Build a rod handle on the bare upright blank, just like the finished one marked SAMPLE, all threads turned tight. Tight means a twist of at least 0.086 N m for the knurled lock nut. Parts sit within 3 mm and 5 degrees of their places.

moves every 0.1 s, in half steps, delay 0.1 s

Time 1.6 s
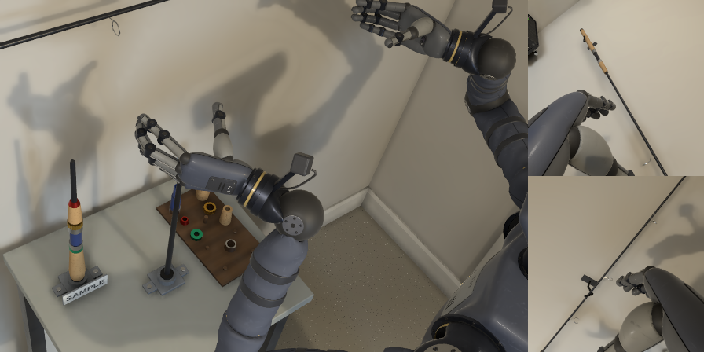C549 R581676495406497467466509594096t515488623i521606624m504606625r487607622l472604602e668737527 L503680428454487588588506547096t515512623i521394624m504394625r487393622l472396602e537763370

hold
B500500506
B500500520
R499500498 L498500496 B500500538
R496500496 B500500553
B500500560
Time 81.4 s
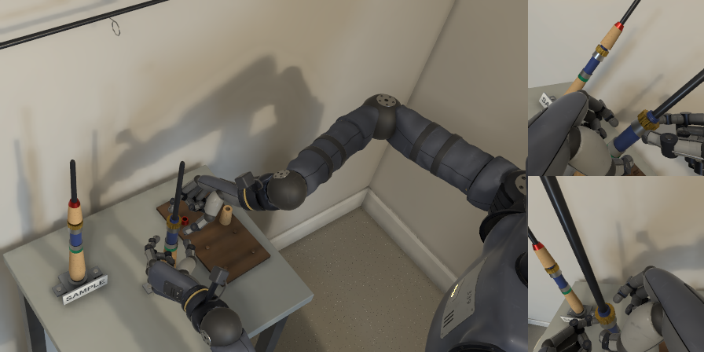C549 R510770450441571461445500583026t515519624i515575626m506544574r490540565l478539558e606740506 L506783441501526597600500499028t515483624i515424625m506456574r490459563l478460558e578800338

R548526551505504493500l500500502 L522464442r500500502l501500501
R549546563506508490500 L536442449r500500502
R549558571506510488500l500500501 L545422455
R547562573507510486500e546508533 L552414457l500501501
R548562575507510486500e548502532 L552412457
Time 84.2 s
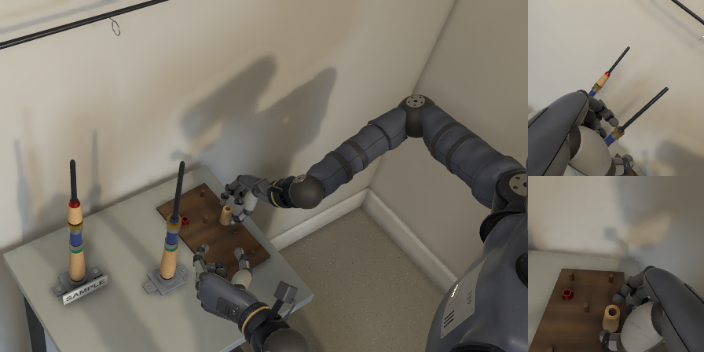C549 R537812489454587480461500592026t515519624i515575626m506544574r490540566l479539560e631751522 L527747416501525597600500499027t515483624i515424625m506456574r490459566l478461560e576793318

Rt500504500i500494500
Rt500505500i500494500
Rt500505500i500494500
Rt500504500i500494500
Rt500505500i500494500
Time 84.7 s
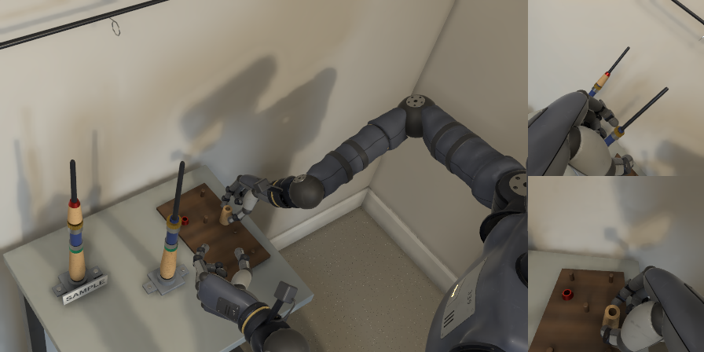C549 R537812489454587480461500592014t515526625i515566626m506544574r490540566l479539560e631751522 L527747416501525597600500499027t515483624i515424625m506456574r490459566l478461560e576793318

Rt499505500i500494500
Rt500501500i500497500
Rt500505498i501493497m500500499r500500499l500500499
Rt501511497i502488496m500500497r500500497l501500497
Rt501516495i502486495
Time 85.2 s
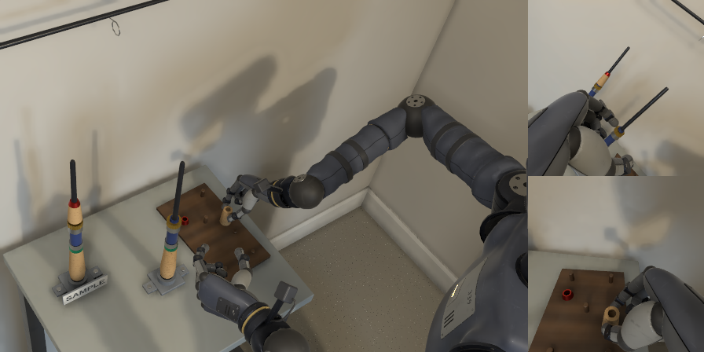C549 R537812489454587480461500592010t515528625i515561626m506544574r490540566l479539559e631751522 L527747416501525597600500499027t515483624i515424625m506456574r490459566l478461560e576793318

R500490500m500500497r500500497l501501497
R500474500i502486496m500500497r500500497
R500456498t502515496m500500497r500500497l500500498e499478504
R499444496i503485495m500500497r500500497l500500498e497466507
R491430490500496500500
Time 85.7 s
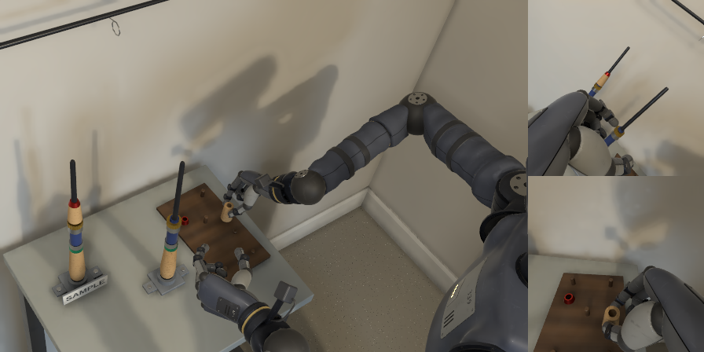C549 R537807489454587480461500592008t515530624i515561626m507544569r490540561l479540555e632749523 L527747416501525597600500499027t515483624i515424625m506456574r490459566l478461560e576793318

R485420481500490500500m500500497r500501497l500501498
R479410470500486500500
R474406465500484500500m500500497l500501498e478456495
R473402463500484500500m500500497r499501498e473450490
R473400463500484500500e475454489
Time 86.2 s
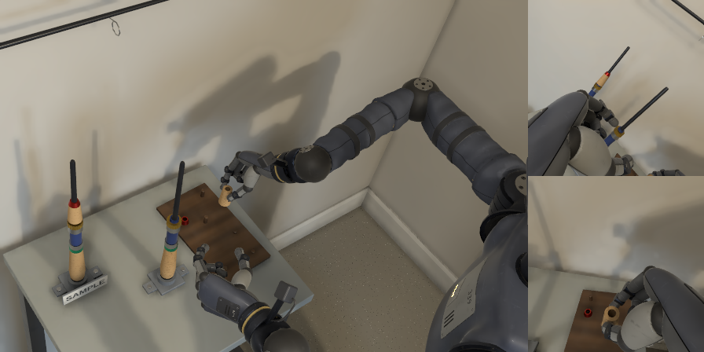C549 R532785483456586476452500588008t515529624i517561626m507544565r491541558l479541552e628738523 L527747416501525597600500499027t515483624i515424625m506456574r490459566l478461560e576793318

R474400465500484500500e475454487 Le500502500
R474402465500484500500i501486495m500501500r500502499l500501499e474452483
R474400465500486500500e473454481
R473400463500486500500e470454476
R473402463500486500500e471450474
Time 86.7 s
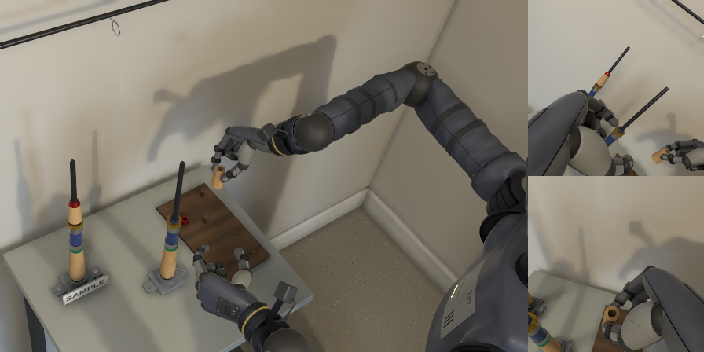C549 R525758473460587470440500580008t515529624i515561626m507545563r490543556l478542551e621725519 L527747416501525597600500499027t515483624i515424625m506456574r490459566l478461560e576793318

R473404461500486500500
R472404459500486500500
R470404460500486500500
R468408458500484502500
R467414456500484502500
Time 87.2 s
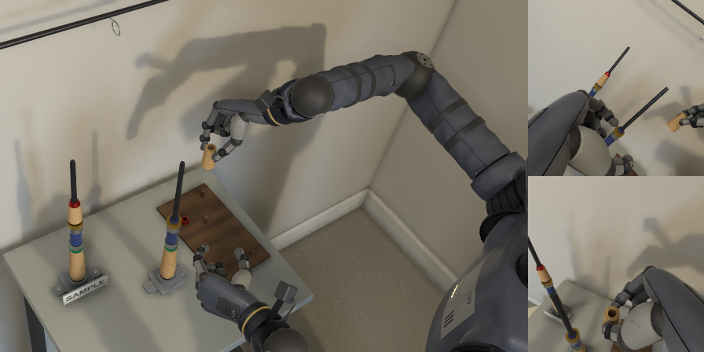C549 R517731462465587465430500571008t515529624i515561626m507545563r490543556l478542550e613713510 L527747416501525597600500499027t515483624i515424625m506456574r490459566l478461560e576793318

R472428459500486500500e474460457
R476444466500488500500
R485464479498492502500
R494486491
hold
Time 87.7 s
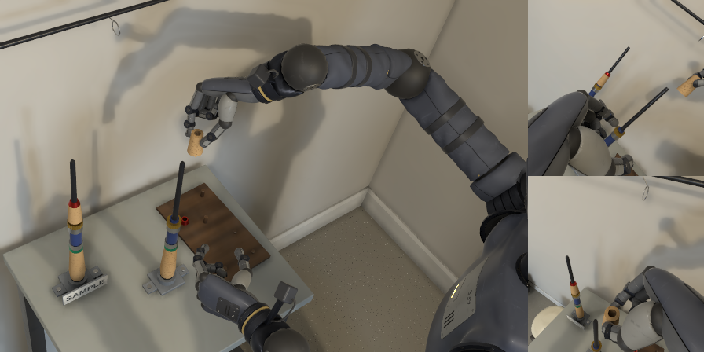C549 R511714452469587461422500562008t515529624i515561626m507545563r490543556l478542550e606704500 L527747416501525597600500499027t515483624i515424625m506456574r490459566l478461560e576793318

hold
hold
R491500490
R483500481502500500500
R481502480
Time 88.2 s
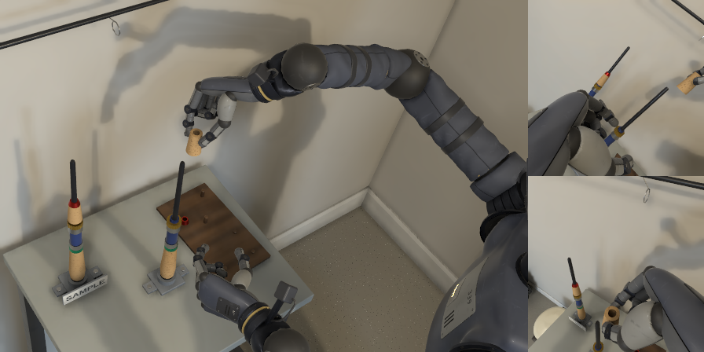C549 R510714451468586461422500562008t515529624i515561626m507545563r490543556l478542550e605704499 L527747416501525597600500499027t515483624i515424625m506456574r490459566l478461560e576793318

R484504483
R490506490
R497510495
R500514500
R500516502
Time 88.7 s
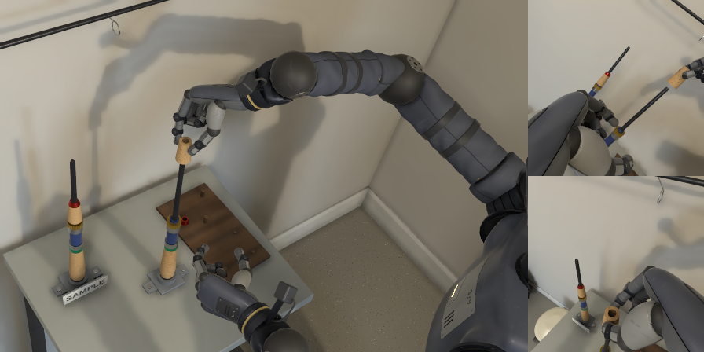C549 R506715447469587461422499562008t515529624i515561626m507545563r490543556l478542550e602705495 L527747416501525597600500499027t515483624i515424625m506456574r490459566l478461560e576793318

R500518500
R500522500
R500536500
R500552500e503520514
R500570500
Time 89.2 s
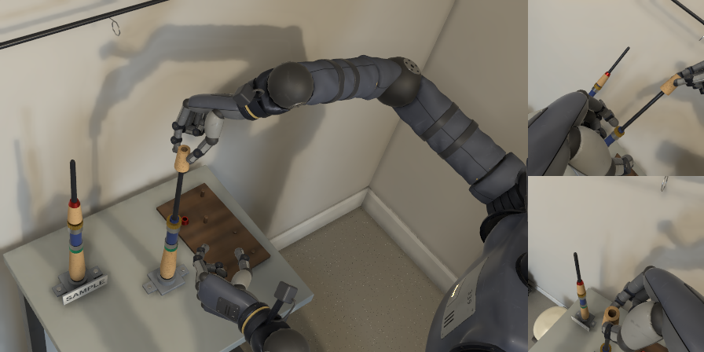C549 R506722448469587461422499562008t515529624i515561626m507545563r490543556l478542550e602708497 L527747416501525597600500499027t515483624i515424625m506456574r490459566l478461560e576793318

R500584502
R500592500
R500592500
R500588500e500540510
R502580500e499532506
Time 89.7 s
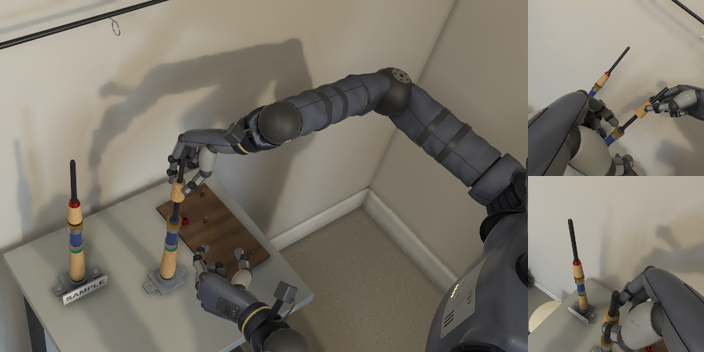C549 R506747448469587461422500562008t515529624i515561626m507545563r490543556l478542550e603721502 L527747416501525597600500499027t515483624i515424625m506456574r490459566l478461560e576793318

R502560500
R500540500
R500520500
hold
hold
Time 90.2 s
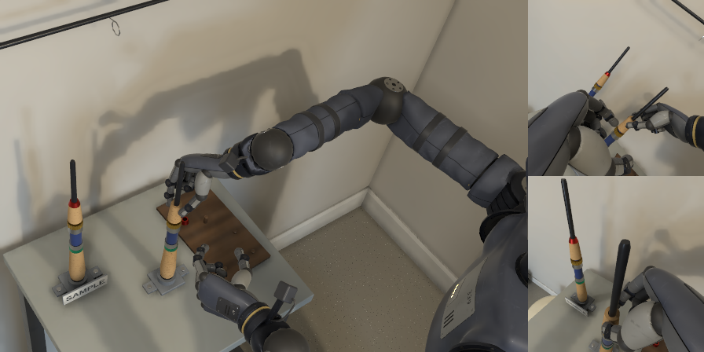C549 R506758448469587461422499562008t516529624i515561626m507545563r490543556l478542550e603726503 L527747416501525597600500499027t515483624i515424625m506456574r490459566l478461560e576793318

hold
Rt501511497i502489496
Rt500504499i500496499
Rt500499500i500501500
Rt500498500i500502500
Rt500497500i500503500
Rt500496500i500504500
Ri500505500m500498503r500498504l500498504
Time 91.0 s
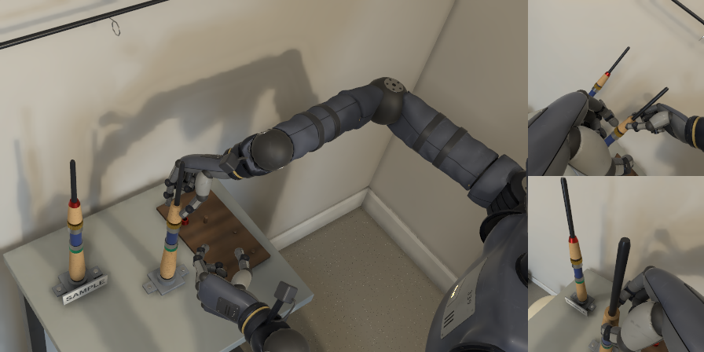C549 R506759448469587461422500562013t516527624i515564626m507545563r490543556l478542550e603726503 L527747416501525597600500499027t515483624i515424625m506456574r490459566l478461560e576793318

Rt500499500m500499503l500499503
R503498503m500498508r500498506l501498505
R512500516m500499507l500500503
R524502532m500500503r500500504l500500503
R528512543500504498500t499501500m499500502r500500502l500500502
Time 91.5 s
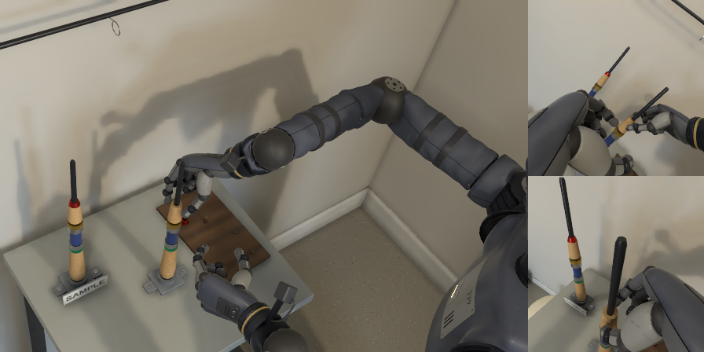C549 R507759449469587461422499562016t516524624i515569626m507543571r490541562l478540556e604726504 L527747416501525597600500499027t515483624i515424625m506456574r490459566l478461560e576793318

R527526547502510498500m499500502r500500502
R519552547502518498500r500500502l501500501e521516522
R511572547503524495500m500501502l501500501
R509582547503528495500
R509584549503530495500r500499501l500499501
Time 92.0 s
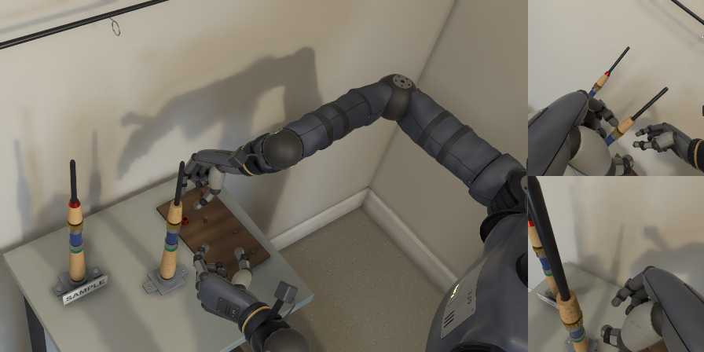C549 R513771463466588468432500573016t515525624i515569626m506543573r490541565l479540558e610733511 L527747416501525597600500499027t515483624i515424625m506456574r490459566l478461560e576793318

R509586549503530495500e502534500
R507584548503530495500e499528496
R507584548503530495500
R507586548505528493500
R506582546503526495500
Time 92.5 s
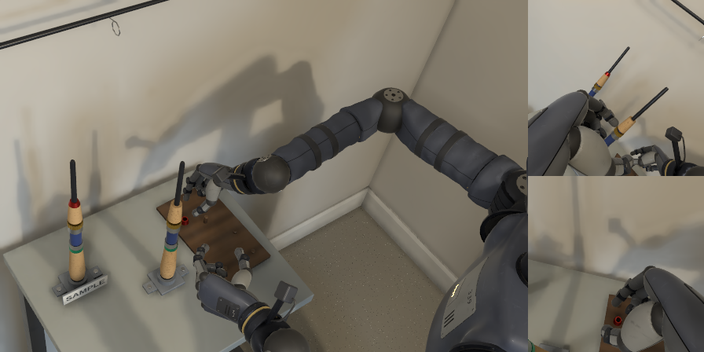C549 R515792475463590479453501588016t515525624i515569626m506543574r490540566l478539559e611740510 L527747416501525597600500499027t515483624i515424625m506456574r490459566l478461560e576793318

R507574541503524497500
R504562528503518497500e495528487
R502546516502512498500e493514489
R502526508e497508495
hold
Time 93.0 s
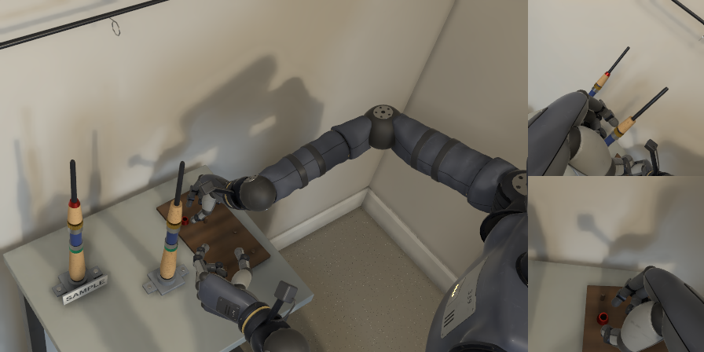C549 R516811485463592488470501595016t515525624i515569626m506543574r490540566l478539559e609749507 L527747416501525597600500499027t515483624i515424625m506456574r490459566l478461560e576793318

hold
hold
hold
hold
R489512498
R481526498
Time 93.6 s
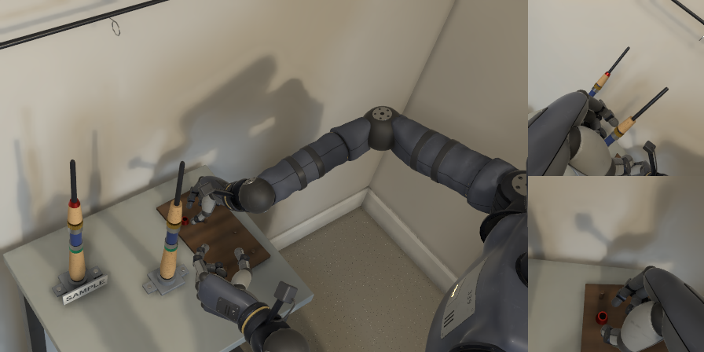C549 R516812485463592488471501596016t515525624i515569626m506543574r490540566l478539559e609750506 L527747416501525597600500499027t515483624i515424625m506456574r490459566l478461560e576793318

R485532499
R492526502
R498514500
hold
hold
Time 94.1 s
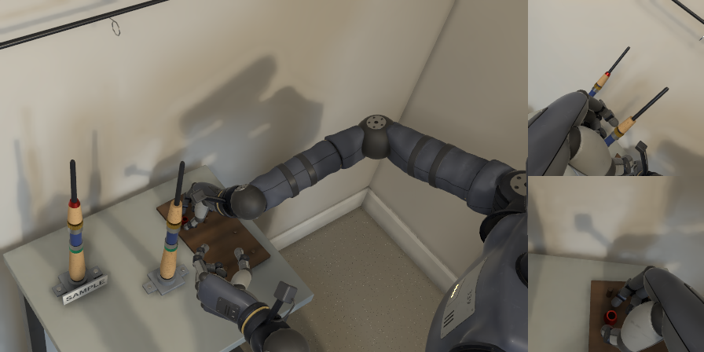C549 R513818485463592488471501596016t515525624i515569626m506543574r490540566l478539559e607753503 L527747416501525597600500499027t515483624i515424625m506456574r490459566l478461560e576793318

hold
Rt500504500i499495500
Rt500505500i500494500
R500502500i500494500
Rt500504500i501493500
Rt500504500
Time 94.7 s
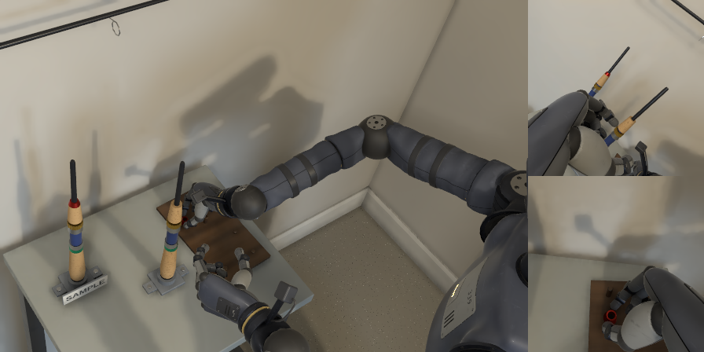C549 R513818485463592488471500596008t515530624i515563626m506543574r490540566l478539559e607753504 L527747416501525597600500499027t515483624i515424625m506456574r490459566l478461560e576793318

Rt500504500
Rt500504499i500494498r500500499
Rt500507497i501490496m500500497r500500497l501501498
Rt500506498i501491497
Rt500508498m500500497r500500497l501500497
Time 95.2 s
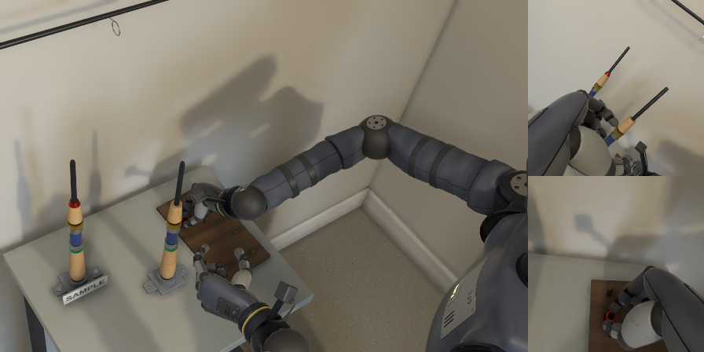C549 R513818485463592488471501596004t515532624i516558625m506544573r490540564l479540558e607753504 L527747416501525597600500499027t515483624i515424625m506456574r490459566l478461560e576793318

Rt500505499i500496499m500500497r500500497l500500498
R500498500t500504499i500497499m500500497r500500497l500500498
R500496500i501496499m500500497r500501498l500501498
R500492500
R500488500r500501499
